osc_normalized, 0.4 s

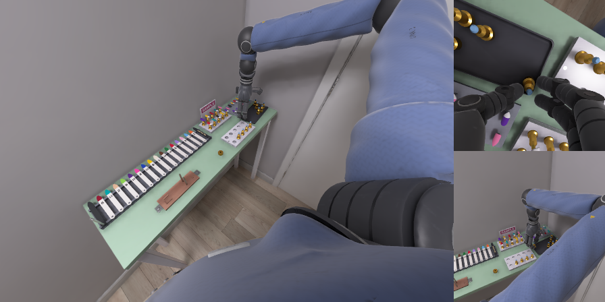R 747 -430 36, -3 1 -100, -76 64 3, 17, tips 0 -20 176, 15 20 178, -15 19 178. Base. Camera 126 -39 572, 58 -27 -77, -42 -91 0

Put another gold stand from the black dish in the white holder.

[0.000, 0.000, 0.000, 0.000, 0.000, 0.000, 0.93, 0.000, 0.031, 0.000, 0.000, -0.041, 0.000, 0.000, -0.032, 0.000, 0.000, 0.000, 0.000]
